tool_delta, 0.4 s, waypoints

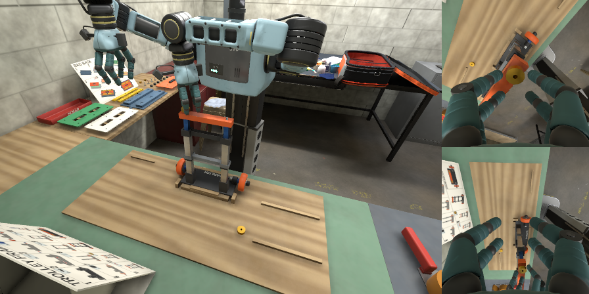R -309 213 656, 1 100 1, 29 -1 96, 40, tips 18 -28 131, 19 28 131, -19 28 131, -19 -28 131. L -89 289 624, 8 100 2, -28 0 96, 35, tips 19 25 131, 19 -26 131, -19 -24 131, -19 24 130. Base. Camera 652, 1 58 81, 100 -3 0

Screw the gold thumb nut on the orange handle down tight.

R501500500500499501499t500501499i500500500m500500500r500500500 L510515499489500378499t499500500i500500500m500499500r500501500 B501500500
